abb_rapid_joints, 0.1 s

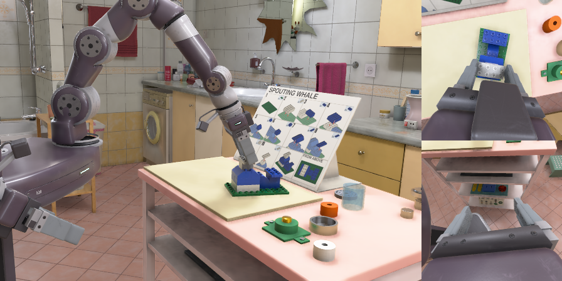R joints 56 22 16 143 66 54 -5, 273 -213 93, 42 70 -58, 87 -49 5, 94. L joints 14 21 13 108 -21 15 31, 497 322 110, 37 19 -91, 45 -89 -1, 62. Torso joints 670. Base. Camera 692 -800 391, -25 94 -21, 96 26 2
T_ROB_R: MoveAbsJ [56.2,22.5,16.2,142.7,65.8,54.1,-4.7], vmax, fine, tool0;
T_ROB_R: g_MoveTo 94.0;
T_ROB_L: MoveAbsJ [14.4,21.4,12.6,108.0,-20.8,15.3,30.9], vmax, fine, tool0;
T_ROB_L: g_MoveTo 62.4;
Set_torso [669.9];
Set_base [0.0,0.0,0.0];

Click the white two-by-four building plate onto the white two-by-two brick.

T_ROB_R: MoveAbsJ [56.3,22.2,16.0,142.9,65.5,54.2,-4.3], vmax, fine, tool0;
T_ROB_L: MoveAbsJ [14.3,20.8,12.9,108.4,-21.3,15.1,31.5], vmax, fine, tool0;
T_ROB_L: g_MoveTo 72.4;
Set_base [0.1,0.0,0.0];
